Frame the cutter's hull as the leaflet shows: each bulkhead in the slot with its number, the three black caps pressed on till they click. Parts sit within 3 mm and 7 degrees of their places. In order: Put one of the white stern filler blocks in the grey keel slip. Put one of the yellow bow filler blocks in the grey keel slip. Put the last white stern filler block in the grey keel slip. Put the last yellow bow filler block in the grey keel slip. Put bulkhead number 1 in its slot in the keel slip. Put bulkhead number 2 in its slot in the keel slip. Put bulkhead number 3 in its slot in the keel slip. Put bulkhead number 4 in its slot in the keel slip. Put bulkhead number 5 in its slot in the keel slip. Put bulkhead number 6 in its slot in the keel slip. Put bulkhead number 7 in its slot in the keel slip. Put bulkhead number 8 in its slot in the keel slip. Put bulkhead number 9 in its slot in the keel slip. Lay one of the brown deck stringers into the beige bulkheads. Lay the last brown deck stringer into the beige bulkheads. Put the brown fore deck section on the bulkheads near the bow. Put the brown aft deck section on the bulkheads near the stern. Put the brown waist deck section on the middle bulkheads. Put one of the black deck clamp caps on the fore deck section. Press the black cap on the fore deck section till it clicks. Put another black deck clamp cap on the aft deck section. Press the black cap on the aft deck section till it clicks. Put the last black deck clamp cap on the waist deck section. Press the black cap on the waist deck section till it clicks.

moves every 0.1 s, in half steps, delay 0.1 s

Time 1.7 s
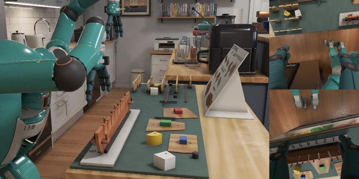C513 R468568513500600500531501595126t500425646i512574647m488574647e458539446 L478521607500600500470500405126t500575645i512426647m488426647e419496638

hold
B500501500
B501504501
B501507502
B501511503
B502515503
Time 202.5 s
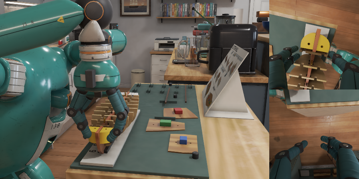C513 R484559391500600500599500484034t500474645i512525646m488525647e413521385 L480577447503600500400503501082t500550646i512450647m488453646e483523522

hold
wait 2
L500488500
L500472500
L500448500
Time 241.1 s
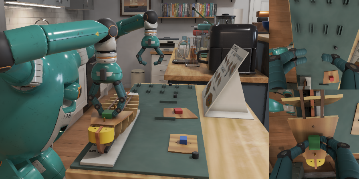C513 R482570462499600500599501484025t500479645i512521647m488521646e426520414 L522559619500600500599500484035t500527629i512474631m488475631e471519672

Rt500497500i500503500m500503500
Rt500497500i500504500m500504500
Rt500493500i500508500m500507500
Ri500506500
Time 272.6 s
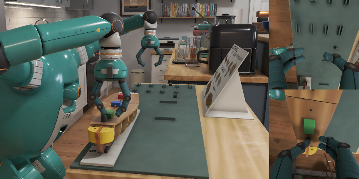C513 R485567451497600499600503502024t500479645i512521646m488520646e424522413 L521559620500600500599500484057t500537639i512463641m488463641e471518672

Lt500522500i500481501
Rt500496502 Lt500512498i500488499m500488499
Li500494499
hold
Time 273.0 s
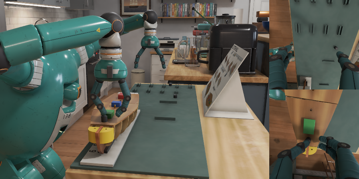C513 R485567451497600499600503502025t500479645i512521646m488520646e425522413 L521559620500600500599500484126t500573646i512430647m488430647e471518672

Rt500496503 Lt500501500
R503516500 L506502503500502500500t500494500i500505500m500505500
R503500500 L511508514500506500500t500494500
R513482493t500493502i500503500m500503500 L519516531500512500500t500490500i500509500m500509500
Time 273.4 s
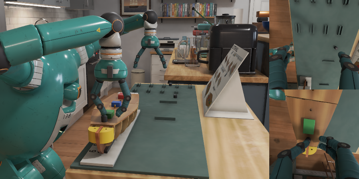C513 R485567451497600499600503502025t500478646i512521646m488520646e425522413 L522559620500600500599500483126t500575646i512427647m488427647e471518672

R529462484501502496500t500493501 L530524551500522500500t500492502i500505501m500505501
R539458479t500497498i500504500m500505500e523492506 L538530569500528500500t500499500i500501500m500502500
R536474482500500497500t500500498e520492506 L544536577501532499500t500493499i500507499m500508499
R524490488t500502498 L547538580501534499500t500493499i500510499m500510499
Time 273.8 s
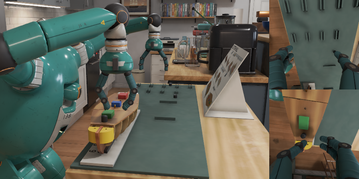C513 R491560448499600500600501501035t500471648i512524646m488523646e428521414 L528564630500600500595500469113t500565647i512434648m488434647e469520674

R510500493 L545538581500534500500t500491499i500510499m500510499
L545536581501532499500t500493500i500511500m500511500
L545536579501532499500t500494500i500512500m500512500
R500500500 L547536577501534499500t500495500i500512500m500512500
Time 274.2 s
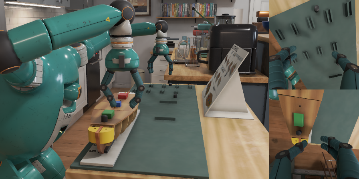C513 R494559447499600500600501501035t500473646i512525646m488526646e430520415 L538572648499600500584501446094t500557646i512445647m488446646e469523674

L547538580501534499500t500494500i500512500m500512500
L544538577501532499500t500492500i500512500m500512500
L541538571501530499500t500492500i500512500m500512500
L532534556501524499500t500491500i500512500m500512500e526512486
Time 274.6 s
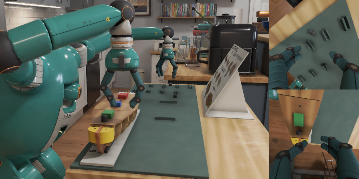C513 R494559447499600500600501501035t500473646i512525646m488526646e430520415 L548580666499600501569501427073t500550646i512459647m488460647e474526672

L521528533501516499500t500491500i500512500m500512500e516508490
L511518514501508499500t500490500i500505500m500505500e506502494
L503510503t500488500i500505500m500505500
L500502500t500488500i500503500m500503500
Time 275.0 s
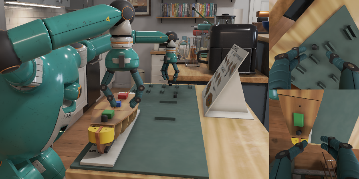C513 R494559447499600500600501501035t500473646i512525646m488526646e430520415 L553587674499600501558501419050t500539646i512472647m488473647e478528670

Lt500498499
Lt500489497i500511497m500511497
L500500500t500497500i500502500m500502500
L500508500t500493499i500503499m500503499
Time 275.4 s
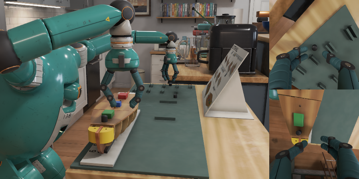C513 R494559447499600500600501501035t500473646i512525646m488526646e430520415 L553587674499600502558502419037t500530645i512476646m488477646e478528670

L500522497t500498501i500497501m500497501
L500530497t500499500i500501500m500501500
L501530499t500499501i500502501m500501501
L500522500t500497501m500502501
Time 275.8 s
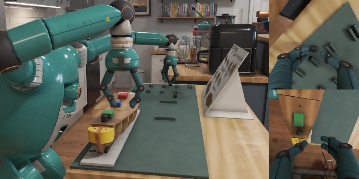C513 R494559447499600500600501501035t500473646i512525646m488526646e430520415 L553591674499600502558502419029t500524645i512478646m488479646e478529670

hold
Lt500499500i500501500m500501500
Lt500495499i500505499m500505499
Lt500495500i500505500m500505500
